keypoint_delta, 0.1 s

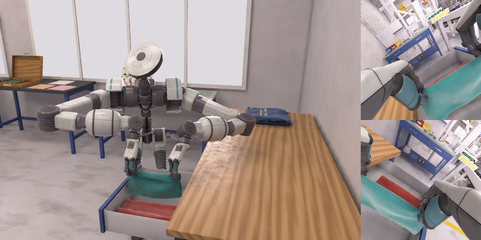R -244 743 1406, 1 100 7, -26 7 -96, 5, tips 19 47 151, 28 72 153, 5 75 155. L -30 742 1348, -4 99 -16, 26 17 95, 2, tips 29 -38 153, 29 -62 155, 8 -59 154. Base. Camera 1587, 0 31 95, 100 0 0

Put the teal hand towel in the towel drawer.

R495524485502500500505500510t506528488i500482492m501488494 L495524485502501503504503511t497463485i499525488m499510494 B500500500
